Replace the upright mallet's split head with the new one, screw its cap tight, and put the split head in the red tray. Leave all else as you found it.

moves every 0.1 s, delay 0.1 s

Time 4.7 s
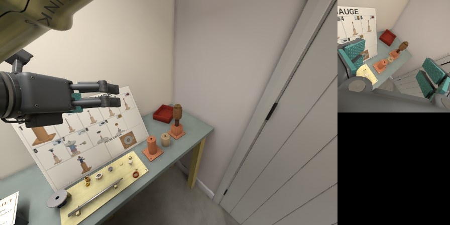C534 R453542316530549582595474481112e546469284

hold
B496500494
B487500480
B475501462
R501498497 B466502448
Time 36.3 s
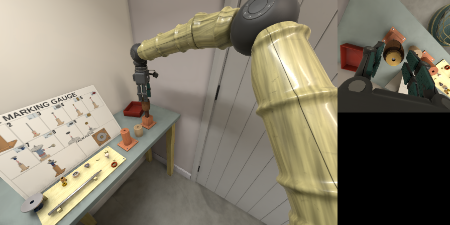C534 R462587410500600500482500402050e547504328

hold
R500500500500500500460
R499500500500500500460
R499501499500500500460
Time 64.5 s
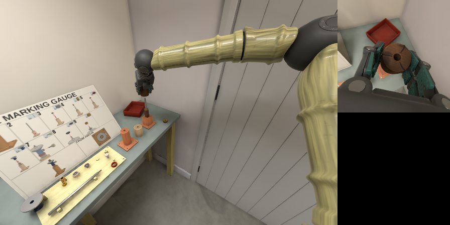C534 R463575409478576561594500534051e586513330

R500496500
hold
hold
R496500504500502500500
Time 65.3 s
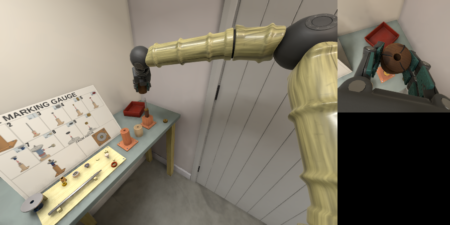C534 R458574415482577561596500527051e579513331

R471504539500512500500
R469504540500513500500
R469505541501513500500
R470504541502513500500
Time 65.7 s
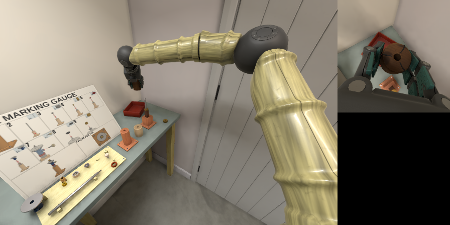C535 R446576432494578562600500510051e557517337

R471506539503513500500
R475513533503511500500
R480522525503508500500
R488532517502505500500
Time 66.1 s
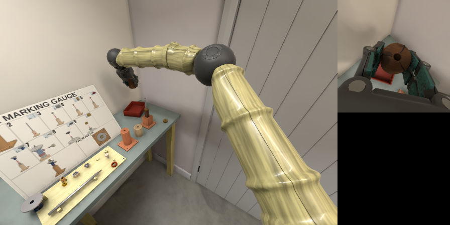C534 R434581448505577563600500492051e531527341

R494541509
R498548503
R500550501
R500550500
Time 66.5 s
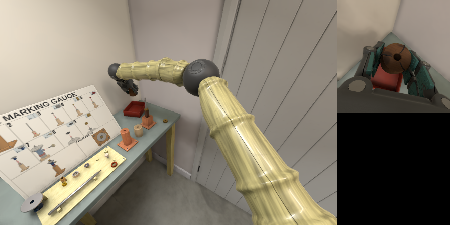C534 R431600451507576564599500489051e523538344

R500550500
R500545499
R500538499
R500528499
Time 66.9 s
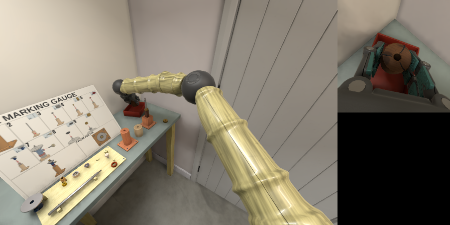C535 R431621451507576564599500489051e523547347

R500520499
R500513500
R500509500
R500505500
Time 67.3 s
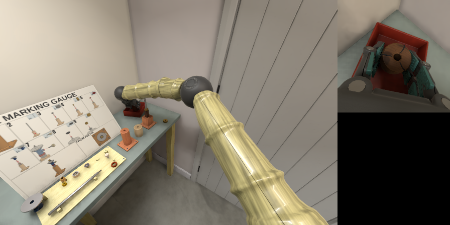C534 R431629452507576564599500489051e522552348

R500502499
hold
hold
R500503500499501500516
hold
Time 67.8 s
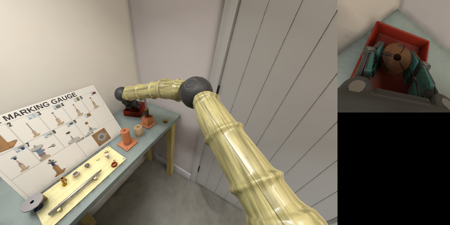C534 R431630452507576565599500489051e522552348

hold
hold
R500495499
R500491499
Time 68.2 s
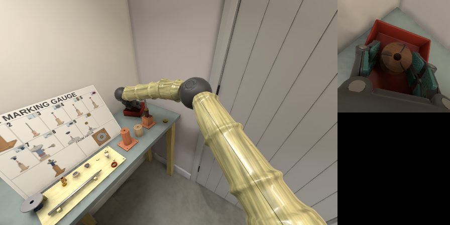C534 R431631452508576564599499489067e522553348

R500483500
R500472500
R500462500
R500454499
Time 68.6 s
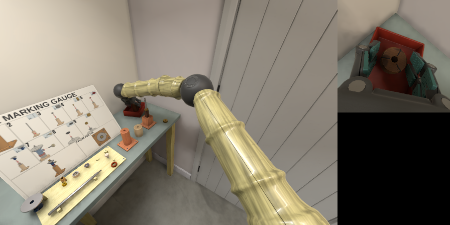C535 R431623451508576564599499489067e522549348

R500450499
R500450500
R500451499
R501452499500499500500
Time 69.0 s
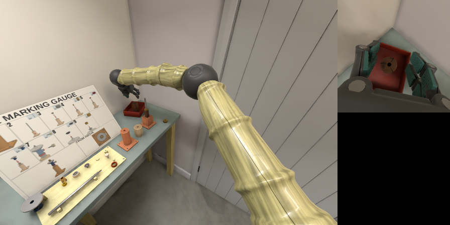C534 R431602451508576564599499489067e523540345

R503458493500497500500
R505467485499494500500
R508478474497490499500
R511488465496487499500
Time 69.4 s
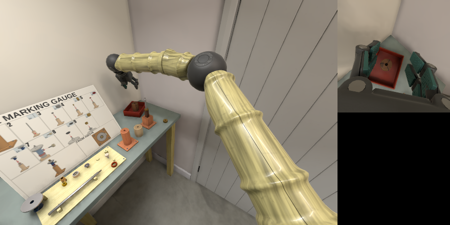C534 R432584448505577564600499494067e528531342

R513496458496484499500
R514500455495483499500
R514501454496482500500
R514501454497481500500
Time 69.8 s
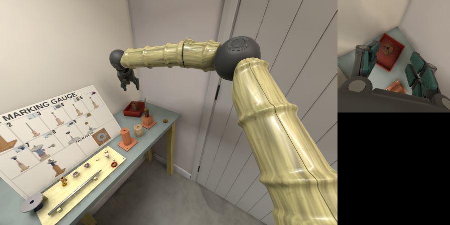C534 R438581431492580559599498516067e548522340

R514502453497481500500
R514502453497482500500
R514502454499482501500
R514501454500481501500
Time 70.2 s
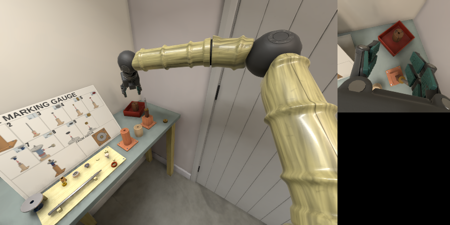C534 R444581410476582552590499543067e569520338

R514503455500482501500
R513506458500483501500
R510513465501486502500
R507523474501489502500
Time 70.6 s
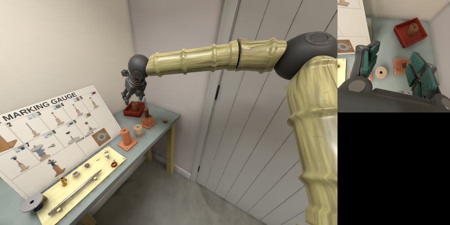C534 R450581391462580545576499565067e588521335

R504534484500493501500
R502543493
R500544498
R500539500
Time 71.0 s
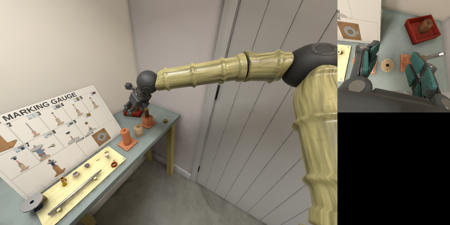C534 R452595383455579542568500573067e594527336

R500529500
R500520499
R499510499
hold
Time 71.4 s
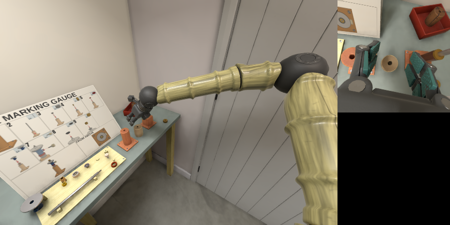C534 R452609383455579542568500573067e593533339

R500501500
hold
hold
R500504500
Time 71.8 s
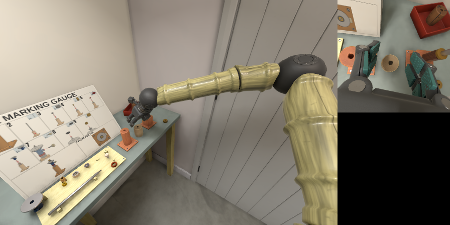C534 R452610383455579542568500573067e593533339

R500510501
R500519501e500513506
R500526501
R500530501
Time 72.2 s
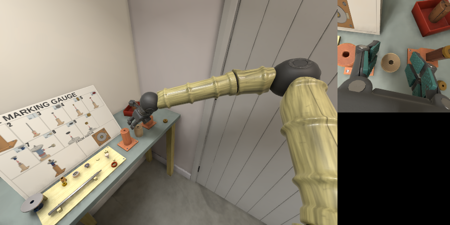C534 R453616384455579542568500573067e593536341

R500530500
R500525499
R500519499
R500512500
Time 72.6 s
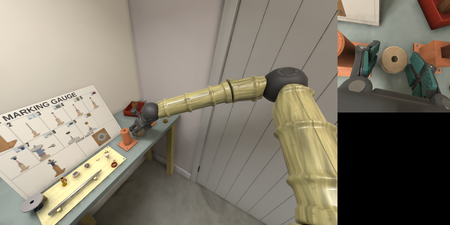C534 R453628384455579542568500573067e591543344

R500507500
hold
hold
hold
R500500500500500500460
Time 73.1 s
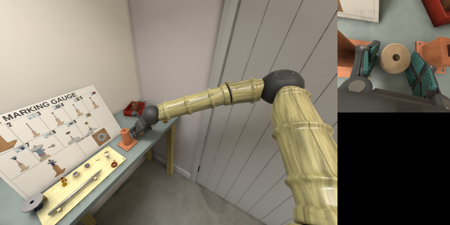C534 R453631384455579542568500573067e591546345

R500500500500500500460
R500500500500500500460
R500500500500500500460
R500500500500500500490
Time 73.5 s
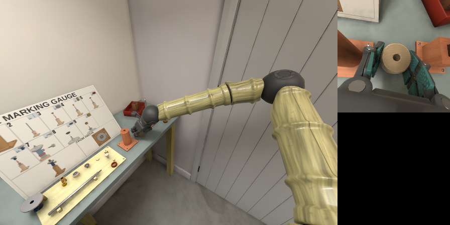C534 R453631384455579542568500573050e591546345

R500500500500500500490
R500497500500500500490
R500493499
R500485499
R500476500500502499500
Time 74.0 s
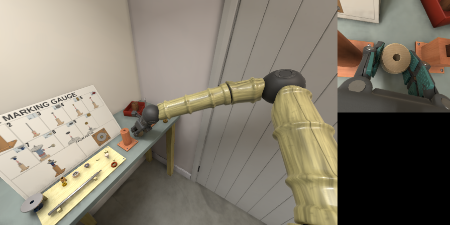C535 R453630384455579542568500573050e591545344

R500465500500505499500
R499457499499508499500e497475491
R500453500499511499500
R500452501499514500500
